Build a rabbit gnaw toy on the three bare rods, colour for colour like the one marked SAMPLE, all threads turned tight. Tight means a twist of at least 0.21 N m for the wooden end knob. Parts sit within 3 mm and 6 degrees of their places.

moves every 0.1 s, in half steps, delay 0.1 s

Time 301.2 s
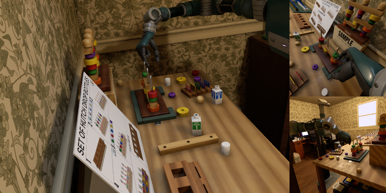C527 R498606545527591470426499433031t515516624i516579626m506544568r490540561l478540555e570562614

R636544536500506500500m500500505r500500502l501499504
R636558534501504498500r500500502
R632562536501504498500m500500502r500500502
R624564537r500500502e612470522
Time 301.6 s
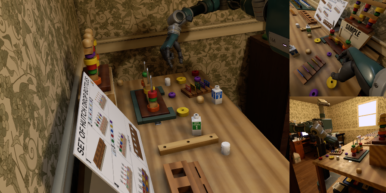C527 R525615553526592469424500435032t515514624i515579626m506544573r490540564l479539559e596558626

R613562534498504499500r500500502e598474511
R583554525e568484505
R552538513
R524524505
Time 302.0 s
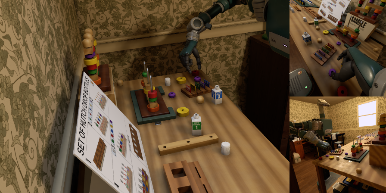C527 R546627559525591467422499438032t515514624i515579626m506544574r490540566l479539559e617552628

hold
hold
hold
hold
hold
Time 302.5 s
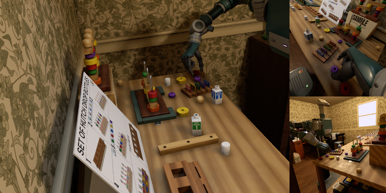C527 R547628559525591468422499437032t515514624i515579626m506544574r490540566l479539559e617552628

hold
hold
R500498497
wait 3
R504518498t500505500i500495500
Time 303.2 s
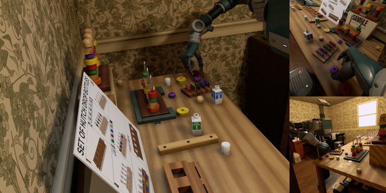C527 R547628559525591468422499437032t515514624i515579626m506544574r490540566l479539559e617552628

R506538499
R506546499t500505500i500494500
R501538498t500504500i500494500
R501524498502500501500t500504500i500494500
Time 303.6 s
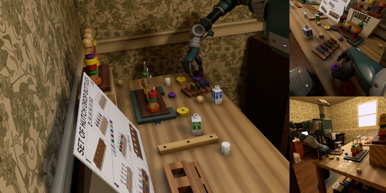C527 R548635559525591467422499437024t515519624i515573626m506544574r490540566l479539559e615553628

R501514498t500504500i500494500
Rt500504500i500494500
Rt500504500i500494500
Rt500501500i500497499
